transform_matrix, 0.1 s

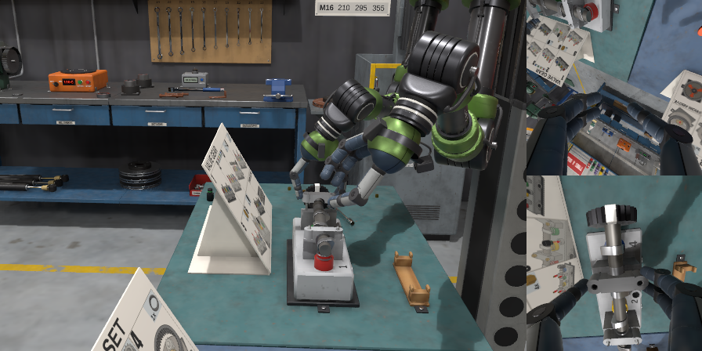R 405 171 166, 0 0 -100, -100 -1 0, 69, tips 0 -42 145, 12 44 147, -12 45 147. L 409 573 326, 62 -33 -72, -1 91 -42, 36, tips 0 27 145, 12 -26 146, -12 -26 146. Base. Camera 489 1300 585, 4 -95 -32, -100 -4 1
right matrix: 0.007 -1.000 0.004 0.405 -1.000 -0.007 -0.003 0.171 0.003 -0.004 -1.000 0.166; gripper: 0.069; thumb: 0.000 -0.042 0.145; index: 0.012 0.044 0.147; middle: -0.012 0.045 0.147
left matrix: -0.788 -0.006 0.616 0.409 -0.264 0.907 -0.328 0.573 -0.557 -0.421 -0.716 0.326; gripper: 0.036; thumb: 0.000 0.027 0.145; index: 0.012 -0.026 0.146; middle: -0.012 -0.026 0.146
base: 0.000 0.000 0.000

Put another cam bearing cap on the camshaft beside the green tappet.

right matrix: 0.006 -1.000 0.004 0.405 -1.000 -0.006 -0.002 0.170 0.002 -0.004 -1.000 0.159; gripper: 0.054; thumb: 0.000 -0.025 0.143; index: 0.012 0.029 0.146; middle: -0.012 0.030 0.146
left matrix: -0.788 -0.006 0.616 0.409 -0.263 0.907 -0.328 0.573 -0.556 -0.420 -0.717 0.326; thumb: 0.000 0.026 0.145; index: 0.012 -0.026 0.147
